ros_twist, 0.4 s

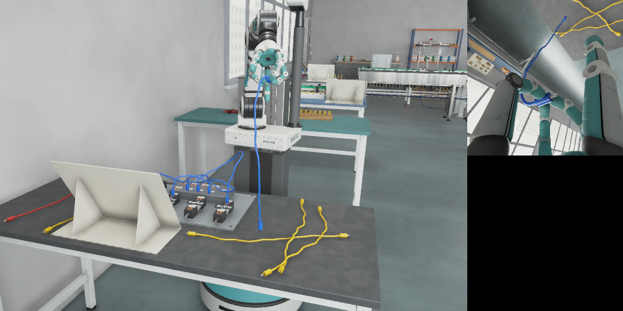R 689 308 1365, 58 26 -77, -16 96 21, 12, tips 0 -14 131, 96 -31 142, 10 10 133, -8 10 132, -89 -29 145. Base. Camera 1888 733 1499, -87 -40 -29, -42 91 1

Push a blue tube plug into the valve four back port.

twist: {linear: {x: 0.004, y: -0.001, z: -0.141}, angular: {x: -0.05, y: 0.09, z: 0.00}}
gripper: {position: 0.000}
thumb: {thumb_x: 0.000, thumb_y: 0.000, thumb_z: 0.000}
index: {index_x: 0.000, index_y: 0.000, index_z: 0.000}
middle: {middle_x: 0.000, middle_y: 0.000, middle_z: 0.000}
ring: {ring_x: 0.000, ring_y: 0.000, ring_z: 0.000}
little: {little_x: 0.000, little_y: 0.000, little_z: 0.000}
cmd_vel: {linear: {x: 0.000, y: 0.000}, angular: {z: 0.000}}
